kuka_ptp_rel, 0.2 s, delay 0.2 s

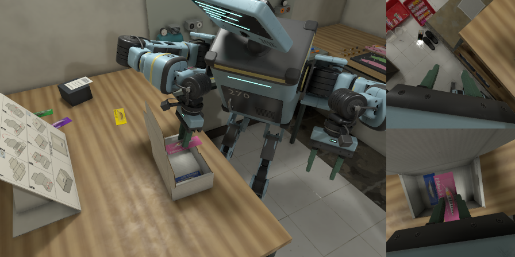R joints 142 29 -99 113 95 -91 120, 471 -119 943, 18 -15 -97, -61 -79 1, 27. L joints 141 76 -91 136 89 -89 60, 421 314 963, 34 0 -94, -1 -100 0, 54. Torso joints 337. Base. Camera 1051 232 1550, -68 -37 -63, -47 88 -1

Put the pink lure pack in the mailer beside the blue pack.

R: PTP_REL {A1 -0.10, A2 -0.21, A3 0.04, A4 -0.34, A5 0.07, A6 0.04, A7 0.29}
R: GRIP(24.0)
L: PTP_REL {A1 -0.15, A2 0.17, A3 -0.10, A4 -0.25, A5 -0.10, A6 0.19, A7 -0.39}
